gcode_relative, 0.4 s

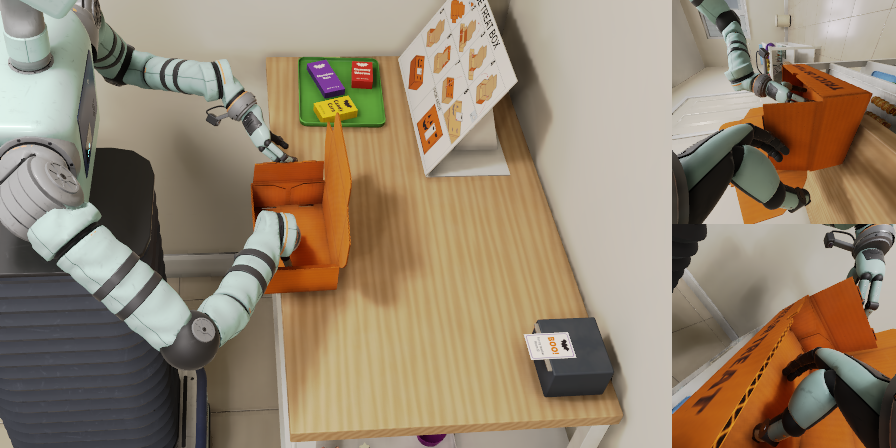R 424 -36 874, 25 -1 -97, 7 100 1, 67, tips 12 -1 104, 15 78 105, 3 79 105. L 423 145 980, 75 2 -66, -14 98 -13, 48, tips 13 -9 105, 18 -69 105, 3 -69 105. Base. Camera 330 -1157 2190, 11 67 -73, 99 -9 6

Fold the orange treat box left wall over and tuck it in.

T1 G91 G1 X0.5 Y-0.5 Z-0.3 A0.0 B0.0 C0.0 S65.3
T2 G91 G1 X23.7 Y-42.1 Z-29.4 A-0.5 B0.5 C-0.2 S48.4
T2 M100 (index) -0.9 -0.8 -0.1
